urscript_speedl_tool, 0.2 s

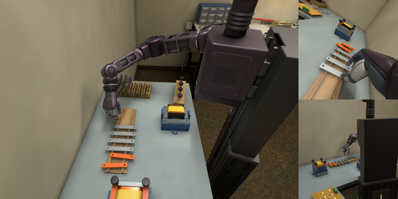R -138 569 541, 21 98 -6, -14 -3 -99, 16, tips 13 19 105, 13 59 105, 5 36 62, -8 33 55, -18 33 50. Base. Camera 662, 0 66 75, 100 -1 0

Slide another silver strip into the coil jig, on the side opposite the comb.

speedl(in_tool([-0.022, 0.029, 0.098, 0.04, -0.06, -0.24]), a=5)
rq_move(205)
set_thumb([0.000, 0.000, 0.000])
set_index([0.000, 0.000, 0.000])
set_middle([0.000, 0.000, 0.000])
set_ring([0.000, 0.000, 0.000])
set_little([0.000, 0.000, 0.000])
set_base([0.000, 0.000, 0.00])
